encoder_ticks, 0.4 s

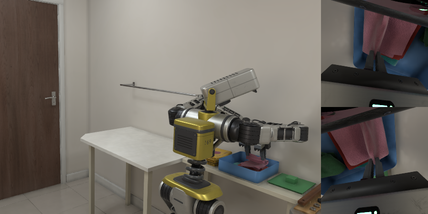R joints 87 23 -96 90 70 -77 -19, 522 -67 97, 30 -1 -95, 95 -1 30, 7. L joints 102 14 -117 87 85 -61 -15, 523 37 97, 31 -1 -95, -95 2 -31, 8. Torso joints 398. Base. Camera -1080 -842 649, 68 72 -16, 73 -68 4
3032,2312,958,3076,2842,1173,1834,7,3210,2206,713,3037,3021,1355,1873,8,398,0,0,2048

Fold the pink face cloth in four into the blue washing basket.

3024,2313,963,3071,2873,1162,1819,6,3205,2204,714,3030,3061,1342,1854,6,397,0,0,2048
